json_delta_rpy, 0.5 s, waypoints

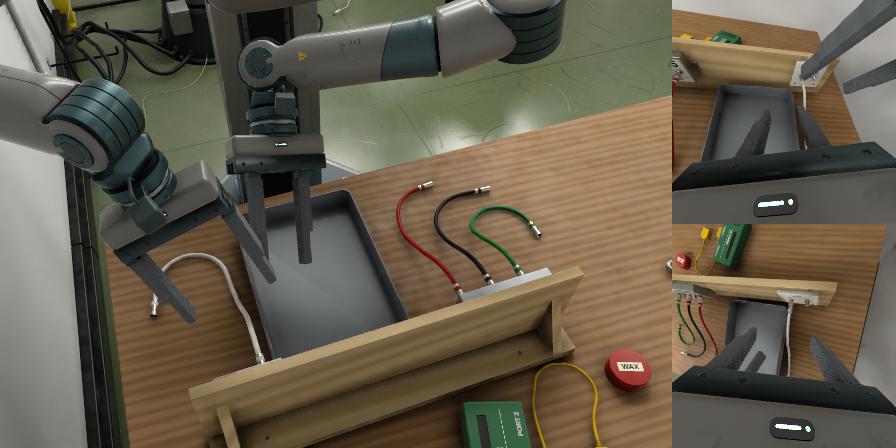R 678 -191 961, 23 32 -92, 7 -95 -31, 100. L 617 -109 920, 76 -13 -64, 7 -96 28, 50. Base. Camera 1097 -171 1578, -61 17 -77, 27 96 0

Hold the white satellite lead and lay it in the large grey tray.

{"right": {"position": {"x": 34.9, "y": -1.6, "z": -26.0}, "rotation": {"roll": 2.0, "pitch": -3.5, "yaw": -2.3}}, "left": {"position": {"x": -11.5, "y": -55.0, "z": -28.0}, "rotation": {"roll": -3.2, "pitch": -9.7, "yaw": 1.9}}, "base": {"forward": 0.3, "left": -0.3, "turn_left": 0.0}}
